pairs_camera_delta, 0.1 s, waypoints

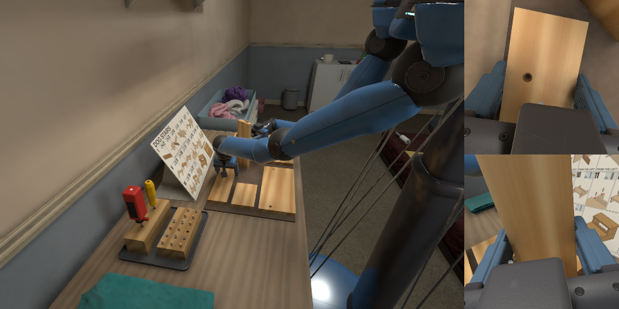R 60 -75 1126, -72 36 -60, -70 -37 61, 72. L -22 82 1126, 9 55 83, 98 10 -17, 80. Base. Camera 681, 0 -85 -52

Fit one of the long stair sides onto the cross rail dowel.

R: position x=+0 y=+1 z=+1 rotation rx=+0.3 ry=+0.3 rz=-0.3 grip=-10 | L: position x=-3 y=-29 z=-16 rotation rx=+0.1 ry=-0.2 rz=+0.3 grip=-10 | base forward=+0 left=+0 turn_left=+0.0
